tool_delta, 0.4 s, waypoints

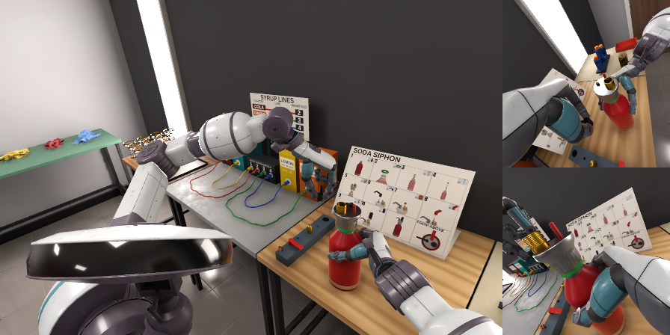R 214 588 626, -57 50 65, 75 0 66, 85, tips 22 5 153, 30 110 154, 6 111 154. L 163 457 722, 0 100 -3, -98 1 17, 2, tips 21 -43 153, 24 -75 155, 9 -55 79. Base. Camera 1577, -5 43 90, 99 11 0

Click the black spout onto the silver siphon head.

R500500499500501501485t501531498i499480499m500488499 L528464468499499534498t504482494i503518493m500500500 B500500500
